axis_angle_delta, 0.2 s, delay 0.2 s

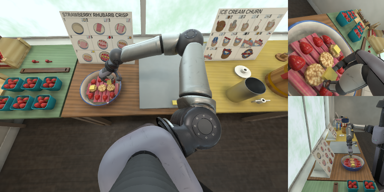R 475 31 79, -1 0 -100, 37 93 0, 14, tips 13 21 105, 13 56 105, 6 38 52, -8 35 47. Base. Head -26 67. Camera 103 -27 583, 35 -17 -92, -44 -90 0

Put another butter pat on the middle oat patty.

position: 1.0 6.1 0.0; rotation: 0.10 -0.26 -0.96 2.7; gripper: 0.0; thumb: 0.1 1.1 -0.2; index: 0.2 -1.1 -0.3; middle: 0.0 0.0 0.0; ring: 0.0 -0.1 0.1
base: 0.0 0.0 0.0
head: 0.0 -0.1
